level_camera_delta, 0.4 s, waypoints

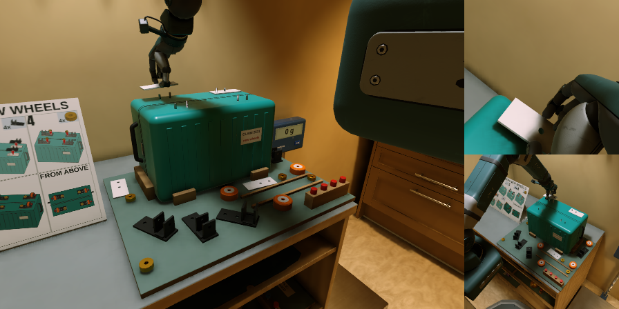R -199 125 731, -9 100 -3, -54 -2 84, 22, tips 16 21 107, 17 71 108, 6 44 68. Base. Camera 399, 0 41 91, 100 -1 0

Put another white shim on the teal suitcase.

R496521498500500500497t500502500i501496499m500500500 B500500500
